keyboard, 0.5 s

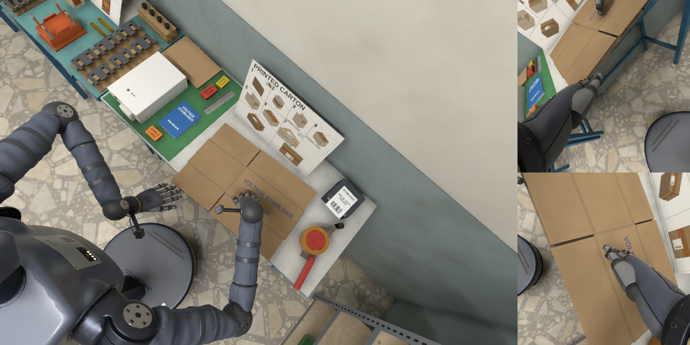R 75 1073 134, -2 90 -43, 5 43 90, 30, tips 55 104 75, 27 141 100, 3 157 97, -18 145 97, -39 122 87. L -256 1110 165, -12 99 -8, -81 -14 -58, 29, tips 55 -104 74, 27 -142 99, 5 -154 102, -17 -145 97, -40 -123 85. Base. Camera 1969, 12 95 28, 99 -13 0

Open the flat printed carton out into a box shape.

R> a36 f5 w17 e6 x2 middle 2 -1 2 L> a9 w46 x1 middle -1 1 1
